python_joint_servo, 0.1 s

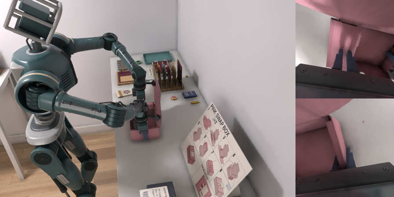R joints 76 20 -112 84 74 -61 74, 465 -76 16, 8 -1 -100, -3 -100 0, 9. L joints 83 27 -106 90 82 -72 62, 470 114 91, 0 3 -100, -4 -100 -3, 12. Torso joints 467. Base. Camera 393 -1199 1027, 7 82 -56, 99 -12 -6
right.servo_j([1.335, 0.340, -1.961, 1.463, 1.288, -1.068, 1.290])
right.gripper.move(0.009)
left.servo_j([1.440, 0.477, -1.849, 1.565, 1.438, -1.262, 1.087])
left.gripper.move(0.012)
torso.move(0.467)
base.move(0.000, 0.000, 0.000)

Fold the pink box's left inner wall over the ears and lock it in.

right.servo_j([1.316, 0.329, -1.964, 1.437, 1.289, -1.053, 1.280])
right.gripper.move(0.005)
left.servo_j([1.454, 0.499, -1.871, 1.570, 1.452, -1.236, 1.069])
left.gripper.move(0.051)
